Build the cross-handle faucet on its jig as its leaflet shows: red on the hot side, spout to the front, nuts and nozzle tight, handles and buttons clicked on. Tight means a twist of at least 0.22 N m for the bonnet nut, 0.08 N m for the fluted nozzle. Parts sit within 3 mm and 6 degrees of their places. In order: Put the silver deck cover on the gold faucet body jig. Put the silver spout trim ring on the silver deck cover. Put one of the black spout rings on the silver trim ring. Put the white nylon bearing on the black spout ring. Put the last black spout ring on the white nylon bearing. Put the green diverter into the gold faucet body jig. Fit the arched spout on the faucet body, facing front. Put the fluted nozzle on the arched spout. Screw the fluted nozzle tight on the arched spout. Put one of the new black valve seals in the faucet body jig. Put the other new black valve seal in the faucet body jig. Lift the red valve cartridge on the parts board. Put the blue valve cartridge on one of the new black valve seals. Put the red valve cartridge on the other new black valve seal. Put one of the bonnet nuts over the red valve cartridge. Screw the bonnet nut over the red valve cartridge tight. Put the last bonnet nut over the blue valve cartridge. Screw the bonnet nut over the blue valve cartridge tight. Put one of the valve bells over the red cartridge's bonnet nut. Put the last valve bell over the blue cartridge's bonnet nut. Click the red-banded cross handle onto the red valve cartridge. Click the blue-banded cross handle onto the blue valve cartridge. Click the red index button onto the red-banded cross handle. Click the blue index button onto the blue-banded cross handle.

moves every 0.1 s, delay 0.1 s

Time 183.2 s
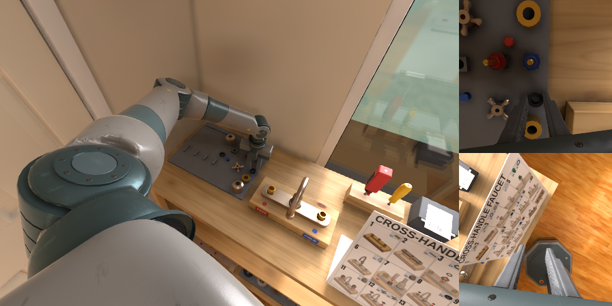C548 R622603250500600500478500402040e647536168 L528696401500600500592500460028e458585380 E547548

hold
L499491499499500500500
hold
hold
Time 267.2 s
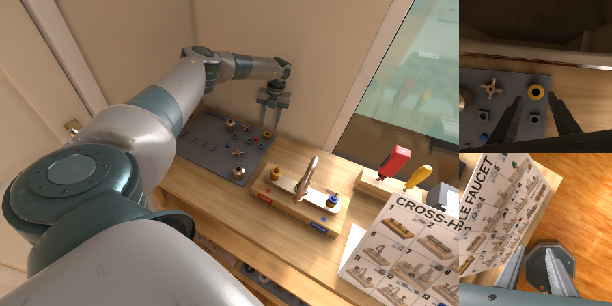C548 R622603250500600500478500402040e647536168 L545658434500600500595500469049e480565384 E547548

L499506499500511499500
L499508499500514499500
L500507499500514500500
L500505498500510500500
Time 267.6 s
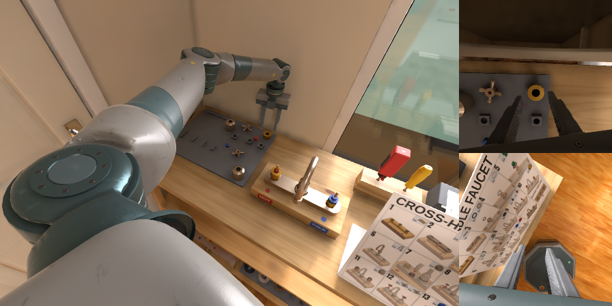C548 R622603250500600500478500402040e647536168 L545660434500600500592500461049e480566383 E547548

hold
hold
L499499499
hold
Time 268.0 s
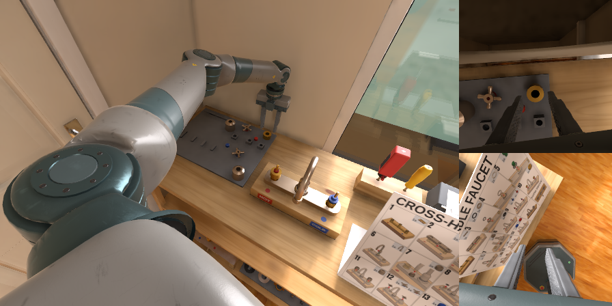C548 R622603250500600500478500402040e647536168 L545661433500600500588500453049e481567383 E547548

hold
L499511499
L500523499
L499531499
L500531499
